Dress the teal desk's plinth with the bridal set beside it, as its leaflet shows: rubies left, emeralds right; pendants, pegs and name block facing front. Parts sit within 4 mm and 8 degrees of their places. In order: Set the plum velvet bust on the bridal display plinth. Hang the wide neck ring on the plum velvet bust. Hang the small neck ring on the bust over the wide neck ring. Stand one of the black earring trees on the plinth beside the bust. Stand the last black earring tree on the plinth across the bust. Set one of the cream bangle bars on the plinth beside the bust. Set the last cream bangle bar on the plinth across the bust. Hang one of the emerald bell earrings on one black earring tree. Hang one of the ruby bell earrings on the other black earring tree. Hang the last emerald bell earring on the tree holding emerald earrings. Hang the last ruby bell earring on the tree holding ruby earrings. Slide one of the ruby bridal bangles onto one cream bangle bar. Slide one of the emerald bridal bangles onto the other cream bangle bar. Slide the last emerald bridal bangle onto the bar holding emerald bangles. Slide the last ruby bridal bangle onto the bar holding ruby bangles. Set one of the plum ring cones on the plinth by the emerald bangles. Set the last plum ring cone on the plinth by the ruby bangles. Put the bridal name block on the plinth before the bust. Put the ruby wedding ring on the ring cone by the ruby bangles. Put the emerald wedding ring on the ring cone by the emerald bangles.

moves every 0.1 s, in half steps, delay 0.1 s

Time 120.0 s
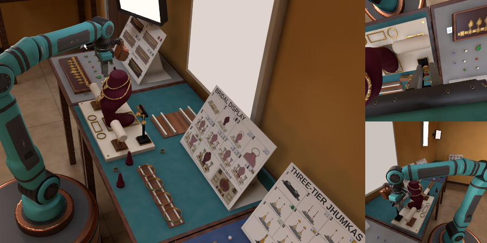C537 R423736653500600500455500589019

hold
hold
R498498499500502500500
hold
R503498499
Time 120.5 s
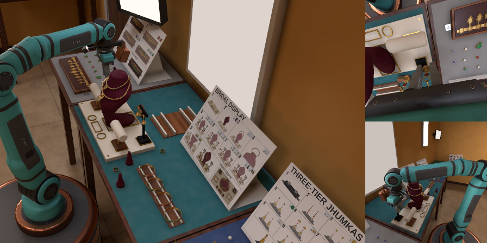C537 R424738654500600500456500590019

R513500504
R522502506
R524504510
R521504508
R515506505
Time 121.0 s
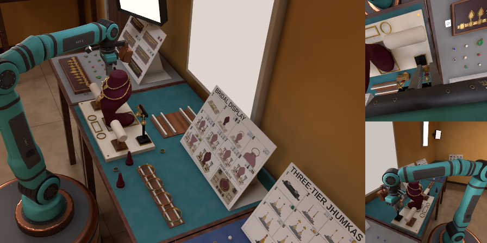C537 R428738656500600500456500590019

R510506503
hold
hold
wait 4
R498498495
hold
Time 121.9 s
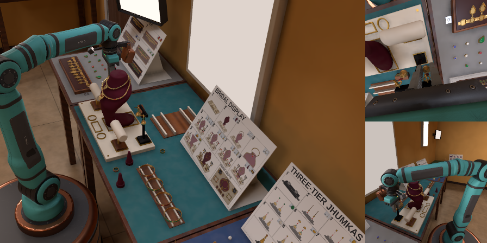C537 R429740656500600500456500590019

hold
hold
R498498499500498500510
R498498499500498500508
hold
hold
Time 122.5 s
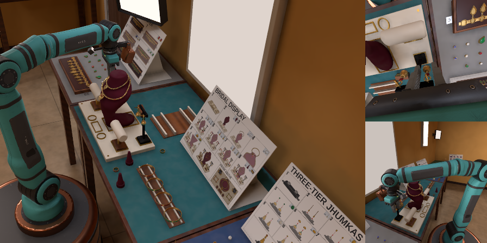C537 R429740656500600500455500589027

hold
hold
R494482495
R490464493
R483438489
R477422484
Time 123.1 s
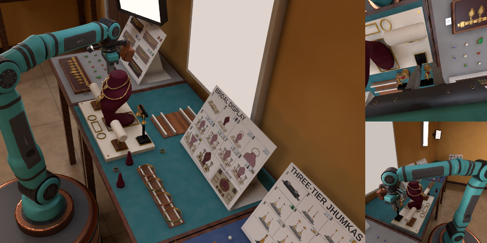C537 R428735655500600500455500589027

R469418464
R463424436
R459430408
R463434387
R474444373
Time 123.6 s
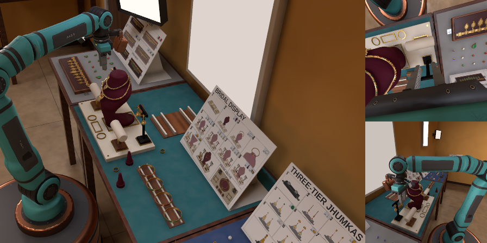C537 R421718641500600500455500589027

R488456364501500498540
R505470361503492495540
R520484362505482489540
R533498373508472484528
R541508385508470482500
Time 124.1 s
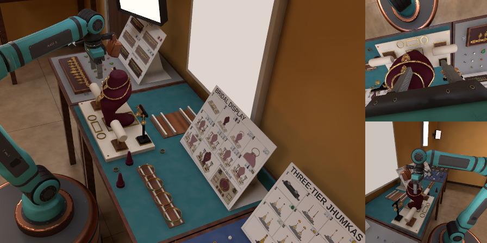C537 R422712612505600505448499585082

R543514400509470482500
R545520410510472482500
R547522418510472483500
R548524423510472485500
R548526428511472485500
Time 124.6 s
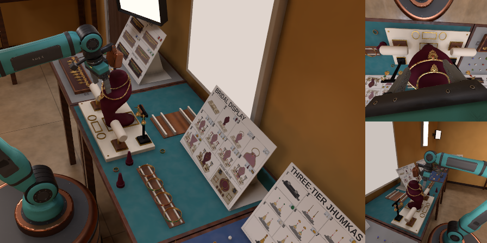C537 R432716592515598516430499571082

R549528430511474486500
R549528432512474486500
R550530433514472488500
R553532435514472489500
R555536433516470488500
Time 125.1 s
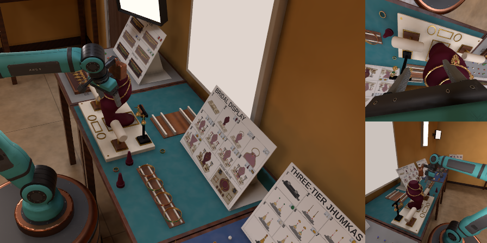C537 R443723577519594530416499555082

R558540431517468489500
R559542427519466489500
R565548423521464489500
R572554416524460491500
R575562412527456492500
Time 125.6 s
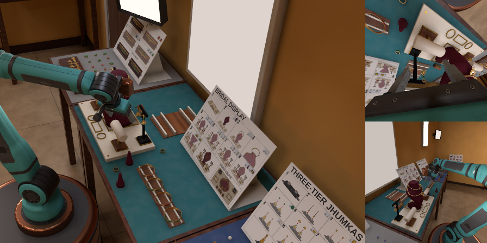C537 R456732561516586549405500531082

R577566412530454495500
R575570413530456495500
R573574416530456499500
R565578425528456499500
R556578436526458501500
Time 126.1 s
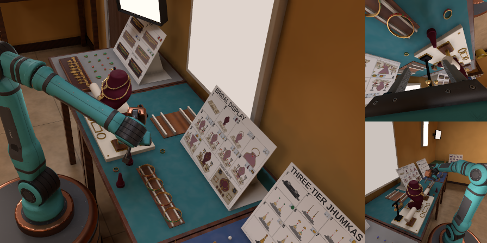C537 R473748542498572570400500497082

R542572453520468503500
R527558471514480503500
R512538488506490501500
hold
hold
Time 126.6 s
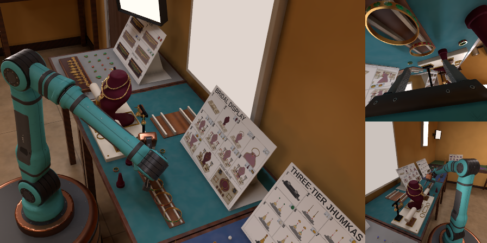C537 R479760535486564576402501481082

hold
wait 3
R499498504
hold
R499498504
hold
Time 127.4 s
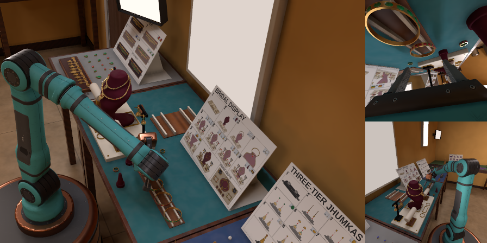C537 R479760536486564575402501481082

hold
E498500
E484499
E458497
E425494
E392491
E365490
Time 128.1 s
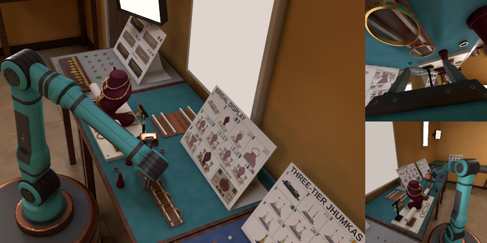C537 R479760536486564575402501481082

E346488
E336488
E338488
E350489
E372490
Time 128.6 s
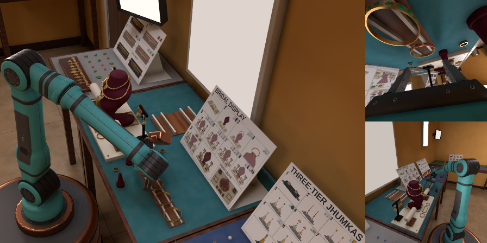C537 R479760536486564575402501481082

E402492
E437495
hold
hold
hold
